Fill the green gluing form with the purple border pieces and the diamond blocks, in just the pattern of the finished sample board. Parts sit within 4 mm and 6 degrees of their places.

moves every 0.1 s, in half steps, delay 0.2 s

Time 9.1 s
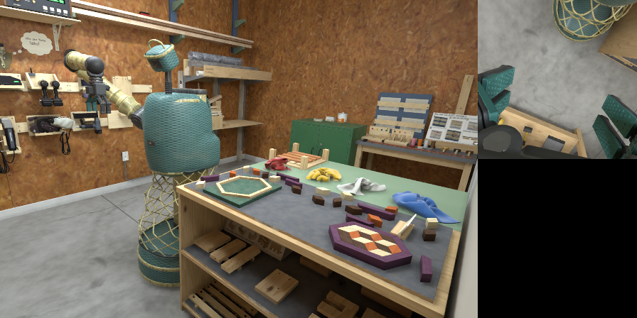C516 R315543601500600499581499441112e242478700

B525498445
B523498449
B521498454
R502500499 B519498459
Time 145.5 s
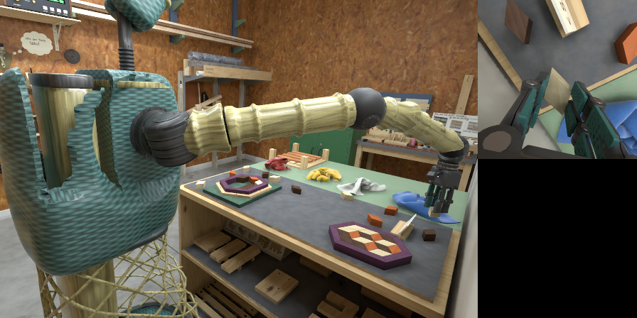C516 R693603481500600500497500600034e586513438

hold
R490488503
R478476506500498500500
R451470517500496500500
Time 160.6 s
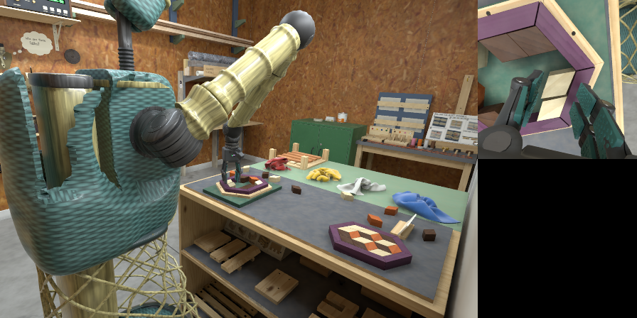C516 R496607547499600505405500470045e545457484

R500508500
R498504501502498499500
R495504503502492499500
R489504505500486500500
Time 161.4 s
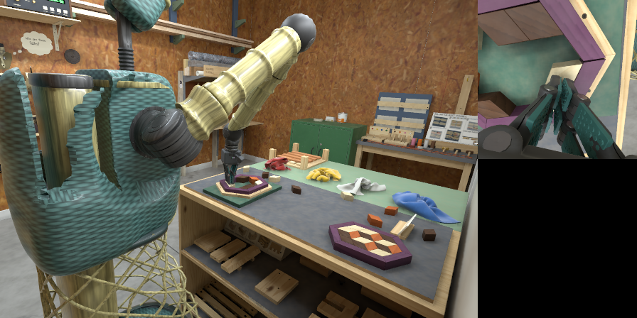C516 R494609549496599509407500462003e546459485

R498484501
R500494500
hold
hold
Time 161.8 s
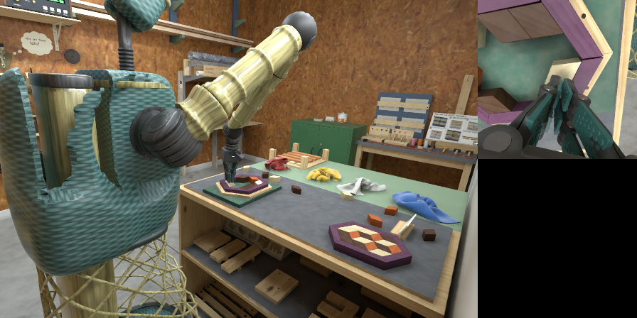C516 R494606549496599510407500462004e546457483

R500484500
R505470497500502500540e508490474
R530468483500504500540e522492449
R560476469500504500540e537498424
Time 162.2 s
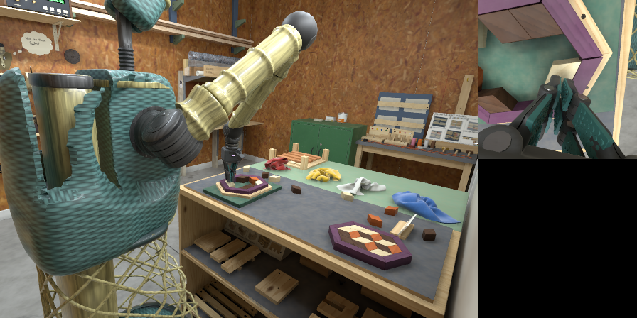C516 R494604549496599510407500463004e547456480

R592486456498506501534e549508403
R611496444498510501500e553516390
R618500441498512501500e551520384
R618500441497514499500e543520386
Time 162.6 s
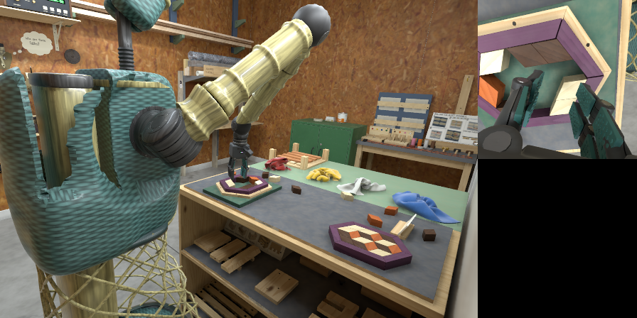C516 R509600542496599510406499467054e557458460

R618498441497516499500e536522390
R620498440497516499500e529524390
R622498439497516499500e522524394
R622500439495518498500e516526404
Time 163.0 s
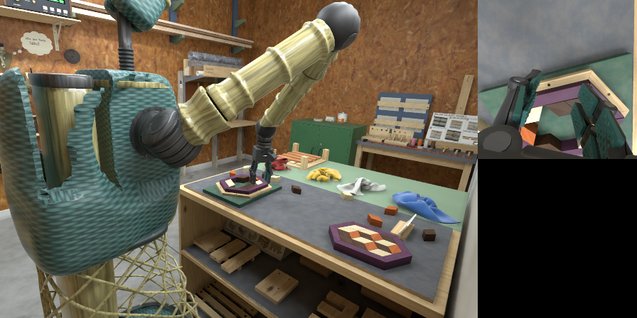C516 R535600529496599509403498477054e565463435

R618500441495518498500e513526412
R619498443497518499500e508526416
R621498442497520499500e506526424
R621498442495520498500e505528431
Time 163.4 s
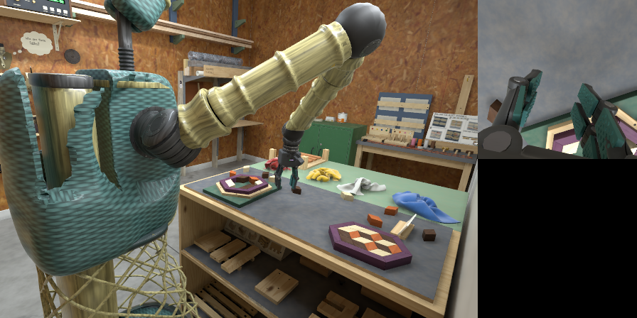C516 R564600514497600508400497491054e569470413

R619498443495520498500e503528441
R621500442496520497500e502526448
R621498442496520497500e502524457
R619496443497518499500e501522466
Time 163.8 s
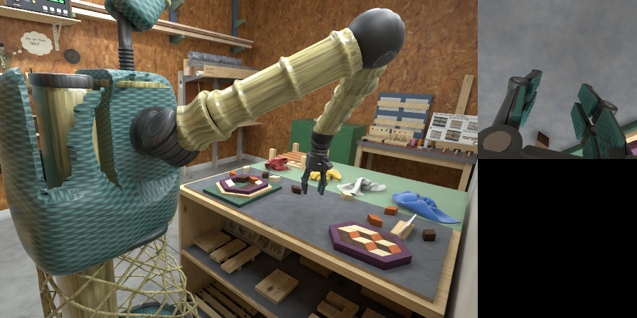C516 R587600502497600506400497504054e569477399

R619498443497518499500e503522474
R621498442496520497500e506524480
R621498442496518497500e507524488
R619498443495518498500e509524496
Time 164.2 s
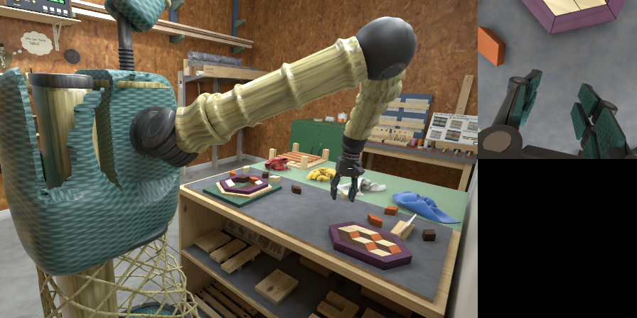C516 R613600489498600505402497518054e570483392

R622496444495518498500e512526503
R622498444496516497500
R621498442498514496500
R617498444498514496500e518526523
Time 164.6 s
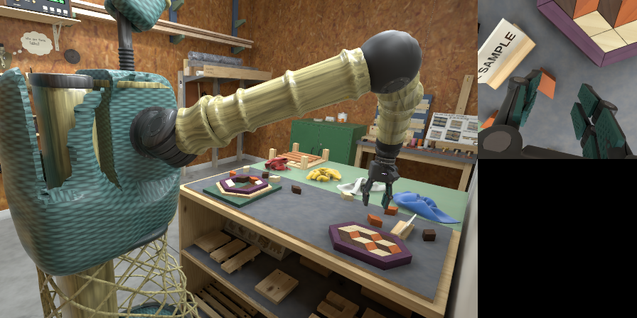C516 R639600476498600502405497531054e573489391

R611500449496512497500e520532528
R603508455496510497500e520534532
R581520465498508496500
R557528475498506496500
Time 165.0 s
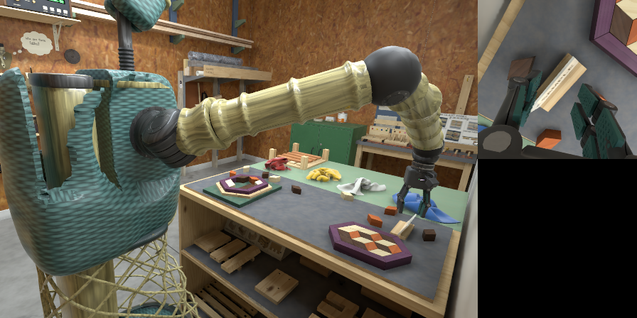C516 R663601464498600501408498540054e577496397

R531526487
R513520498
R502510504
R496500506
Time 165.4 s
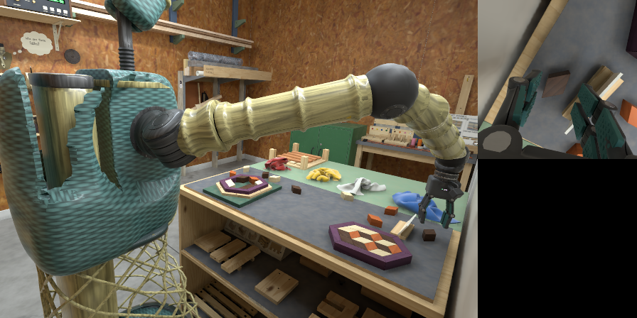C516 R674607458499600500410499543054e580501401

R496496506
hold
hold
hold
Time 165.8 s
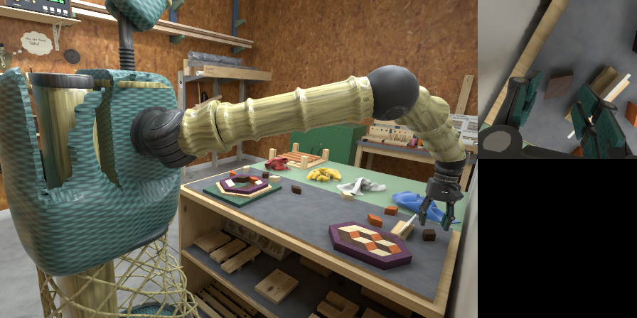C516 R675608459500600500410500543054e580501402

R498498501
R497498499
hold
hold
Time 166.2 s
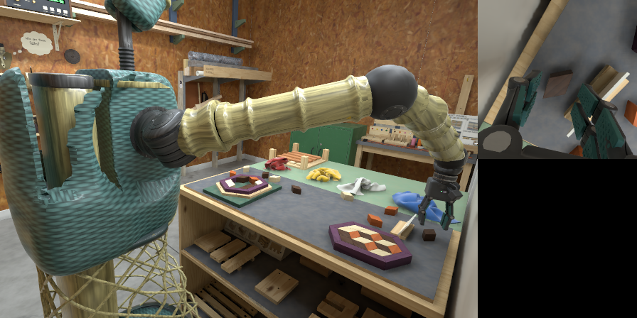C516 R674607459500600500410500543054e580501402

hold
hold
R499508503500504500500
R500522504500506500492
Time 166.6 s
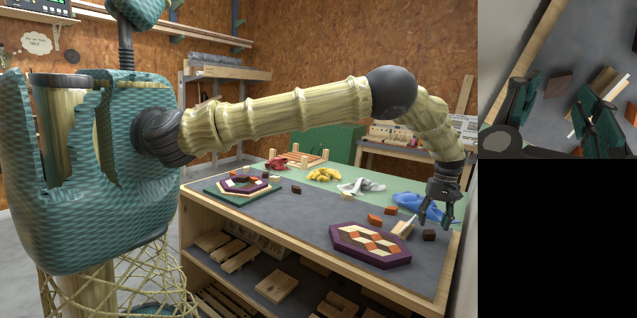C516 R674608459500600500410500543054e580501401

R500532504
R500530504500502500500
R499522503
R500514500
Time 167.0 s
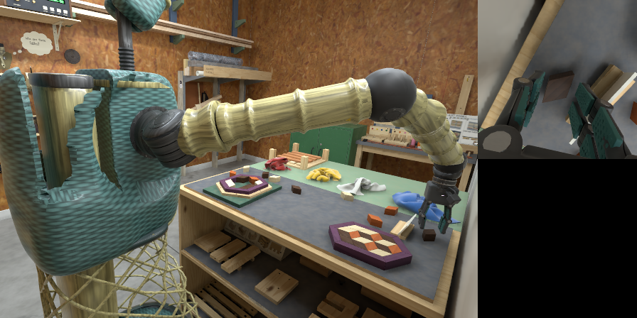C516 R674614459500600500411500546046e581504404

hold
hold
R498498501500500500482
R498498501
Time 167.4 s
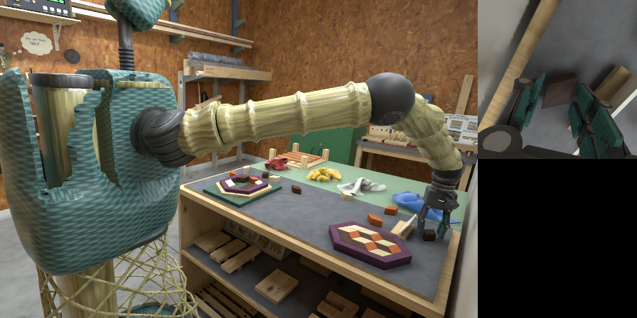C516 R675616459500600500411500546046e582504405

hold
hold
R497494499
R497476499499500498493e497494488
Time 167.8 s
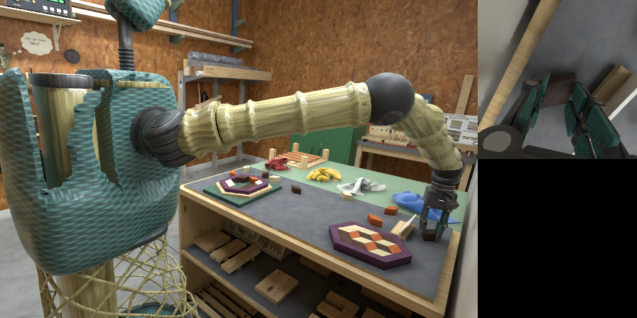C516 R675616459499600500411499546034e582505405

R498456501499500498504
R498440501
R496438502
R497460504
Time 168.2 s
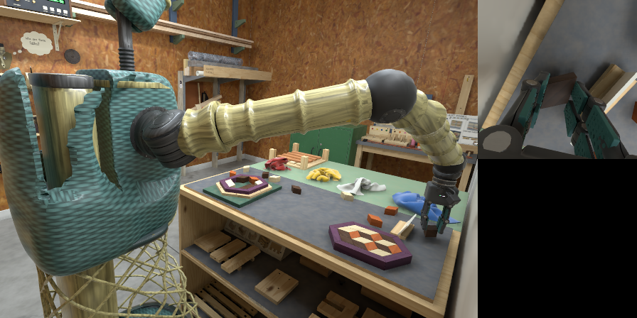C516 R675608459500600500411500546034e580501402

hold
hold
hold
R499498498
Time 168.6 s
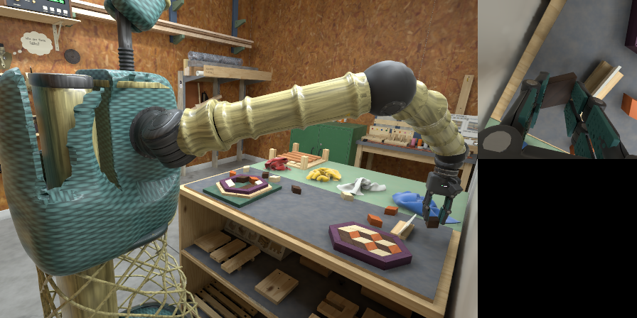C516 R675603460500600500411500546034e579499402

hold
hold
hold
hold
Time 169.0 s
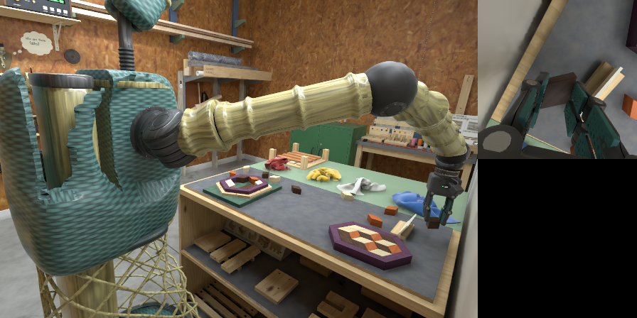C516 R675603459500600500411500546034e579499402

hold
R497498504
hold
hold
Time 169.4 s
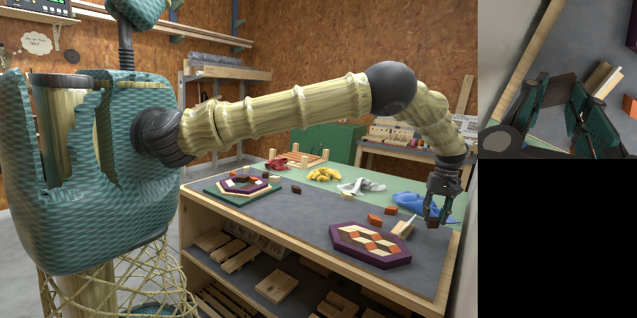C516 R674603460500600500411500546034e579499402

hold
R494490501
R487480506
R469476515
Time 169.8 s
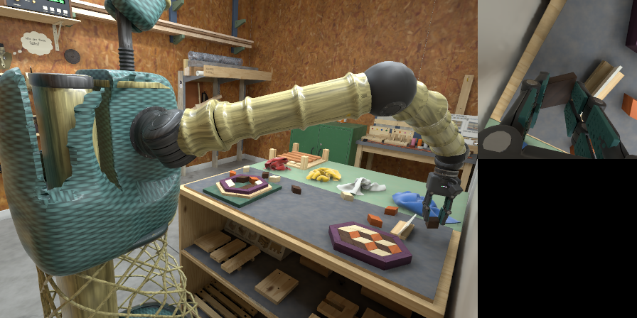C516 R674603460500600500411500546034e579499402

R449476523500502500500e489478477
R424482532
R407488543500502500500
R393494549498504501500
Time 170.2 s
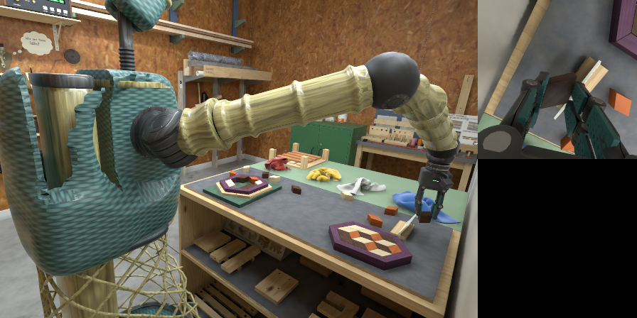C516 R662599465501600500412501547034e576493397

R382496555499506503500e482466486
R378498556e483470488
R379500554501504502500e484466499
R381500553501506502500e484464508
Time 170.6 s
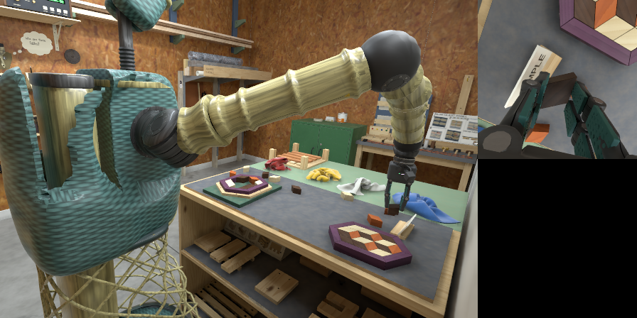C516 R640598476501600500413501549034e572484394

R383502552499506503500e485462516
R381502553498506501500e487462524
R378498556500508500500
R378498556501508502500
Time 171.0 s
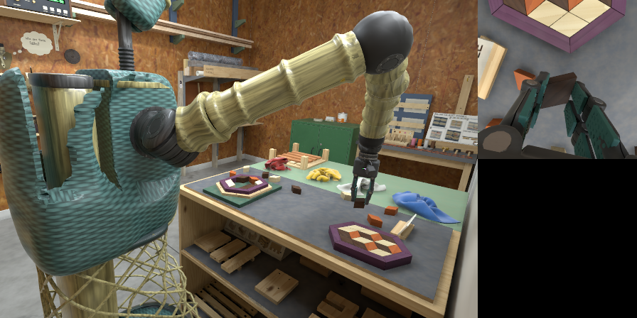C516 R611598489501600500416501554034e568475397

R380500556501506502500e488460548
R382500555501506502500e488464554
R382500555501506502500e486462562
R381500557501506502500e484462572
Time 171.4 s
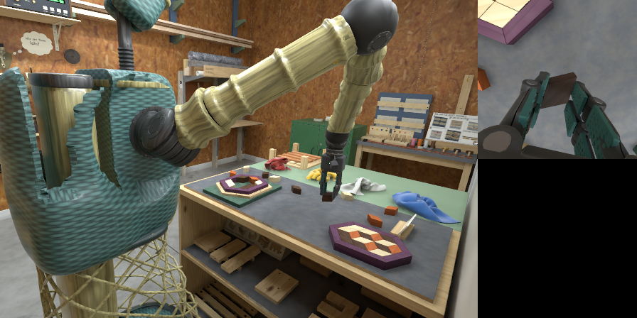C516 R588598499501600500418501558034e565465408

R379500558500506500500e481462580
R378500556500506500500e477462586
R380502556501506502500e473464591
R379500558501506502500e468466595
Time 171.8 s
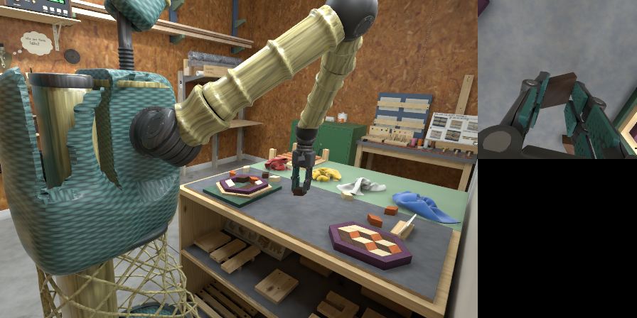C516 R563598511501600500421501561034e560456426

R379500558501506502500e463468598
R381500557501506502500e458470602
R378502556501506502500e453474605
R378502556501504502500e448476605
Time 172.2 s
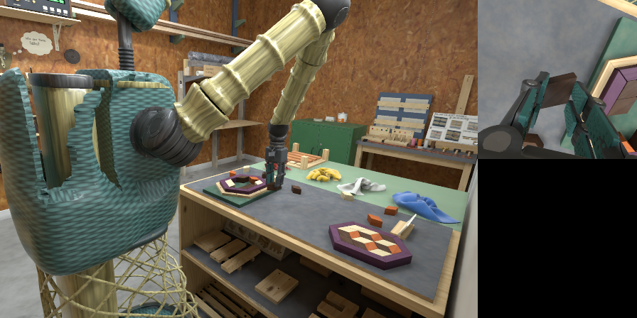C516 R537598523501600500424501565034e551448448

R381502557501504502500e442480601
R392504552e443486594
R406510545501502502500e449494582
R435514531e465500561
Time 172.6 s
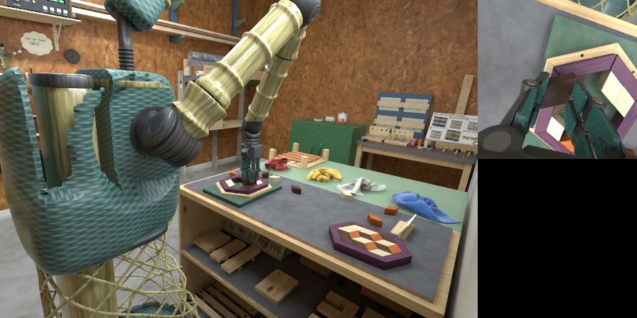C516 R512598535501600499426501567034e538443470

R463516520e482506540
R483510510e496506520
Re501502506
hold
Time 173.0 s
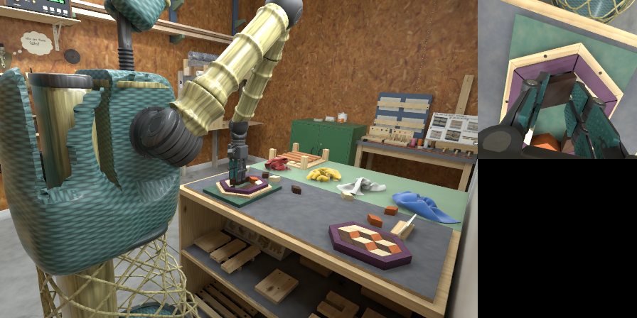C516 R502601539500600500426500568034e532443480

hold
hold
R502500499
R502502499500502500500
R504506498
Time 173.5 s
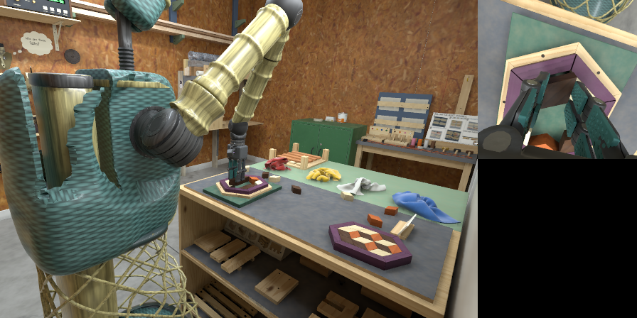C516 R502601539500600500426500567034e532443480

R505508497
R504506498
R500508500
R498512501
